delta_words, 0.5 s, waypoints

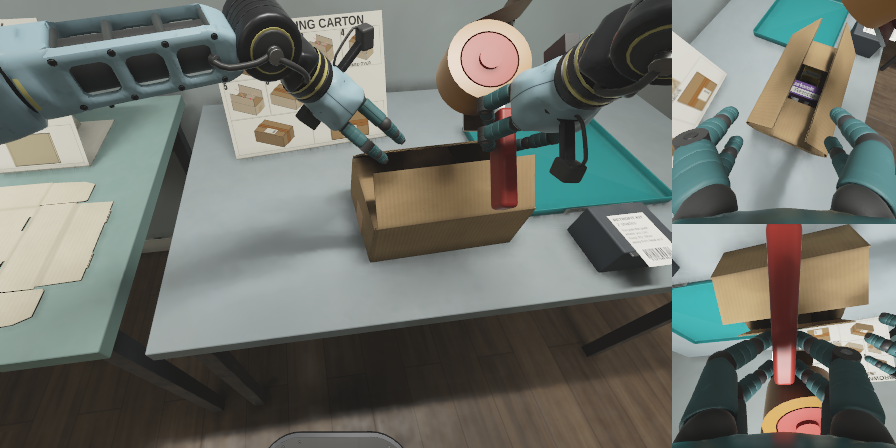R 223 255 357, -3 82 57, -100 -3 0, 15, tips 19 -15 130, 19 15 131, -19 15 131, -19 -16 131. L 49 298 426, 57 74 35, 53 0 -85, 95, tips 19 56 131, 19 -55 131, -19 -56 131, -19 56 131. Base. Head 0 52. Camera 549, 0 79 62, 100 0 0

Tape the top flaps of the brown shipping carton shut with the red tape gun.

R left 49 up 80 away 4 tipnear 5 ccw 7 tipleft 44 close 14t500529485i500456465m500456465r500543468 L left 2 away 1 open 1t500500500i500500500m500500500r500500500 B500500500
